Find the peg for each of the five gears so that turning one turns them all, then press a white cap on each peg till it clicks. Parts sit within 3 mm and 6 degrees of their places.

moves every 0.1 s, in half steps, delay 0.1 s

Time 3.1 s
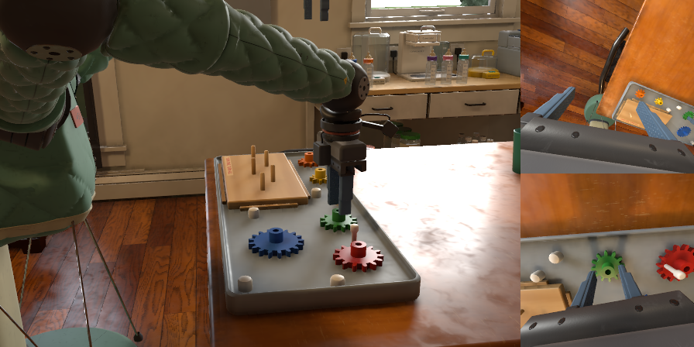C518 R532589471500600500526500403040e446496386 L537514622500600500526500403110e442488700

R496510500 L496496502
R498502500
hold
hold
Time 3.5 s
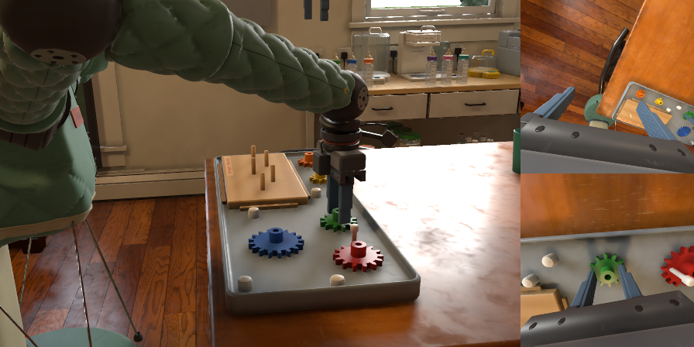C518 R532593471500600500526500403040e447496386 L537513622500600500526500403110e442488700

R496496500500500500460
hold
hold
hold
hold
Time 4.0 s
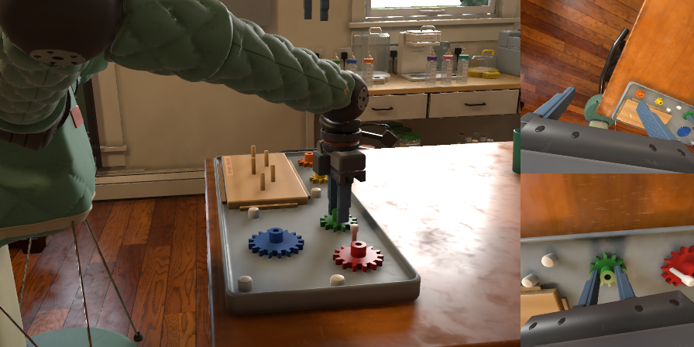C518 R532593471500600500526500403023e447497386 L537513622500600500526500403110e442488700

hold
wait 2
R486482514
R473466529500502498500
R453454549500504498500
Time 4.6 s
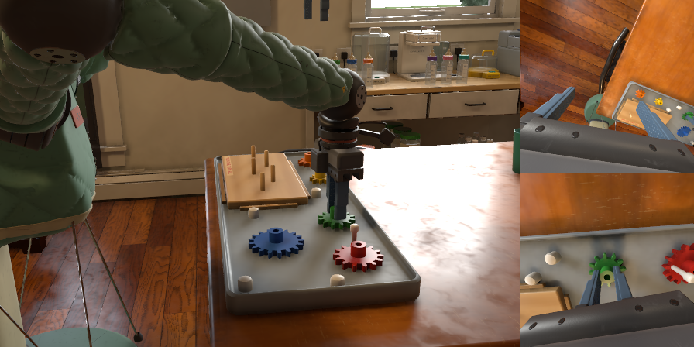C518 R530591473500600500525500403022e447496386 L537514622500600500526500403110e442488700

R438450566500504500500
R432450574500504502500
R430454576500504502500e517456532
R428460578500504500500e519454536
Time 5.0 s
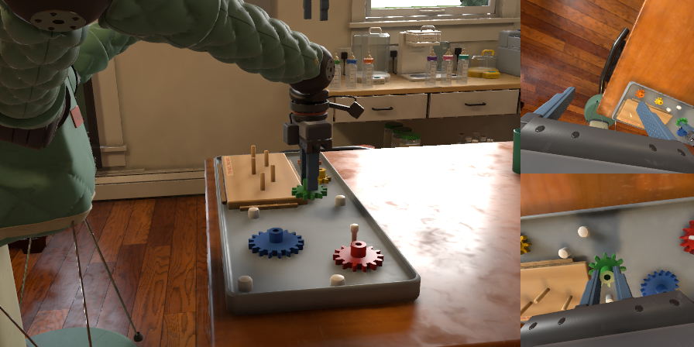C518 R518581487500600500522500403022e446489389 L537513622500600500526500403110e442488701

R428466576500504500500e519452540
R430472574500506500500
R438482566
R455498547502502502500
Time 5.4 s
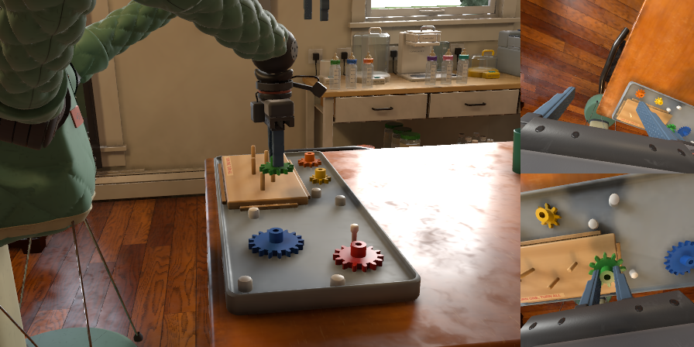C518 R504576502501600499519499402022e448478396 L537513622500600500526500403110e442488700

R473508531502502502500
R486510512
R494502504
hold
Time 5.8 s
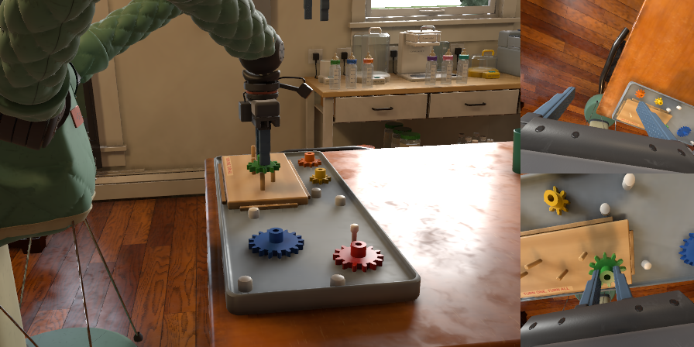C518 R499577508500600500518500402022e451474401 L537514622500600500526500403110e442488700

hold
hold
hold
hold
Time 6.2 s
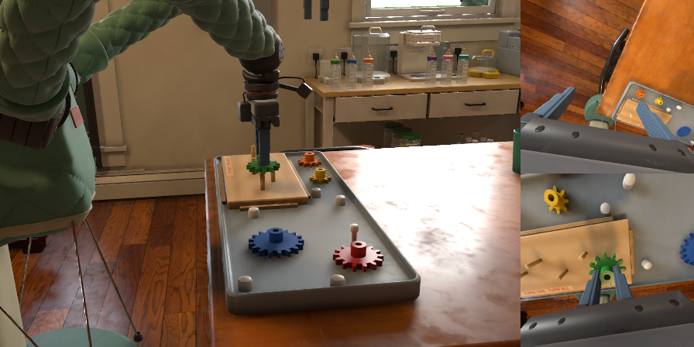C518 R499577508500600500518500402022e451474401 L537513622500600500526500403110e442488700

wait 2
R510490504
R524486505
R536480509
R538480509
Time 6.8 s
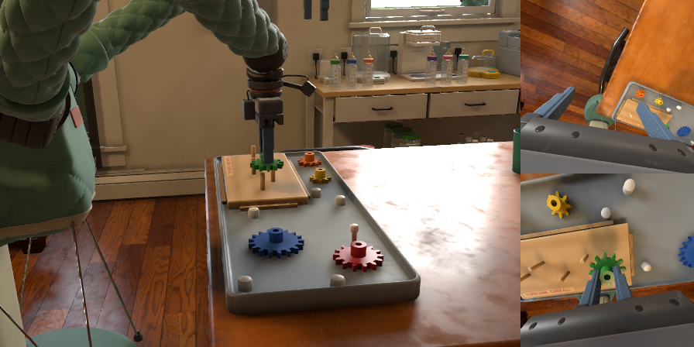C518 R501576508500600500518500402022e452473402 L537513622500600500526500403110e442488700

R526484507500500498500
hold
R498496500
hold
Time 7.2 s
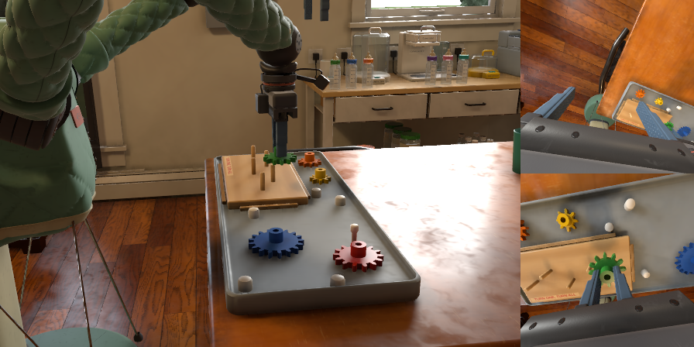C518 R507574509500600500518500402022e453472405 L537514622500600500526500403110e442488700

hold
hold
hold
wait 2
R478504499
